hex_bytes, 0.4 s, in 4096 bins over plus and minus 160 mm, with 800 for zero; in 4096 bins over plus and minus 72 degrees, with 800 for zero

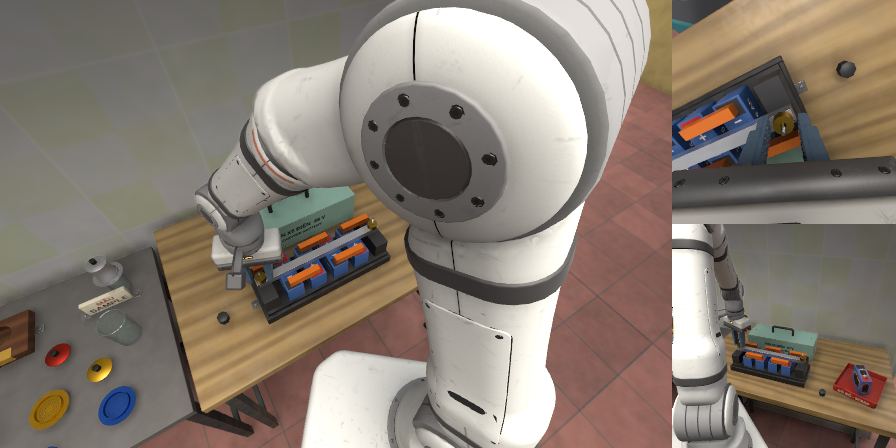R -152 551 294, 0 100 0, -99 0 -16, 29. Base. Head 8 53. Camera 1410, 0 79 61, 100 0 0

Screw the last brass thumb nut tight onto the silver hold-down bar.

8048007FF8027F556EFF8800800800800800
